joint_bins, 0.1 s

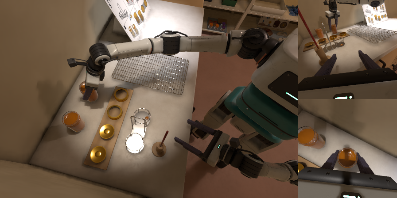R joints 65 57 -39 50 -130 77 22, 593 -666 973, 36 -28 -89, -61 -79 0, 67. L joints 24 0 -42 102 -125 61 -35, 401 -212 965, 11 -92 -37, -99 -12 0, 92. Torso joints 390. Base. Camera 671 -191 1621, -36 -32 -88, -71 70 4

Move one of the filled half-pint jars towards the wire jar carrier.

134 128 128 129 128 134 126 113 128 128 128 128 128 128 128 183 128 128 128 128
